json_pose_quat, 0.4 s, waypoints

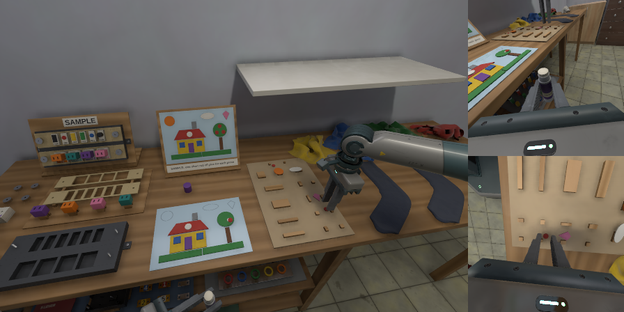R 498 -426 843, 0 0 -100, 100 -10 0, 25. L 321 1 775, 42 -80 -42, -88 -47 0, 27. Base. Head -12 39. Camera 138 -19 1406, 76 -16 -63, -21 -98 0
{"right": {"position": [0.498, -0.426, 0.843], "rotation": [0.001, -0.741, -0.671, 0.001], "gripper": 0.025}, "left": {"position": [0.321, 0.001, 0.775], "rotation": [0.277, 0.723, -0.435, 0.460], "gripper": 0.027}, "base": [0.000, 0.000, 0.000], "head": [-0.208, 0.680]}

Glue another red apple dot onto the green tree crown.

{"right": {"position": [0.498, -0.425, 0.819]}, "left": {"position": [0.320, 0.001, 0.775], "gripper": 0.000}}
